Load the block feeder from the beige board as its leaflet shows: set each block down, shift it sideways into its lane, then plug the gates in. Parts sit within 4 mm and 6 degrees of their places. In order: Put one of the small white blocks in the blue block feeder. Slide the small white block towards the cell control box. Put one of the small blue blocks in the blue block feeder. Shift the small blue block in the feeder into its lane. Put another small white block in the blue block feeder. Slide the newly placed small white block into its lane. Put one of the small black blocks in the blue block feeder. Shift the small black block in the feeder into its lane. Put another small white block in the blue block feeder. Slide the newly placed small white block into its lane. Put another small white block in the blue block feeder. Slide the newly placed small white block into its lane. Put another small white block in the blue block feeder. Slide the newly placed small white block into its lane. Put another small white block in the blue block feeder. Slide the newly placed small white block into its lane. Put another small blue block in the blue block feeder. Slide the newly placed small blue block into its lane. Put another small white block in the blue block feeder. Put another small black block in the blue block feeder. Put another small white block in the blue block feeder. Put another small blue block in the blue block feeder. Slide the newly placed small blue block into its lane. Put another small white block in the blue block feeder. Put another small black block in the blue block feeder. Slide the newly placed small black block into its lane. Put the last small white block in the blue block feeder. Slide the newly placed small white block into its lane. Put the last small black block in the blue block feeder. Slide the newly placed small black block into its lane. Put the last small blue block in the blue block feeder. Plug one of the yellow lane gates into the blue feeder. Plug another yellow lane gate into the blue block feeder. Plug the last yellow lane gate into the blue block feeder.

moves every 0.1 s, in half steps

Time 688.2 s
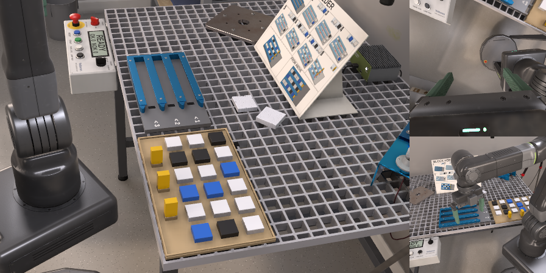C539 R402648548500600500564500424110e425569460

R501500499500500500460
R508504497500502500460
R522512493500504500460
R548528487500506500460
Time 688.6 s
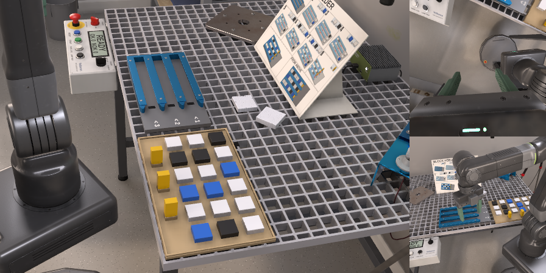C539 R405650547500600500563500422070e425569460

R571542478500510500476
R587550473500512500500
R592556473500512500500
R595558473500512500500
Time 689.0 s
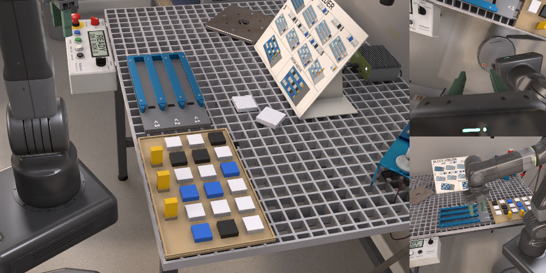C539 R423662541499600500556500417052e424570455

R595556473501514499500
R594556472501514499500
R594556472500512497500
R595556473500512497500
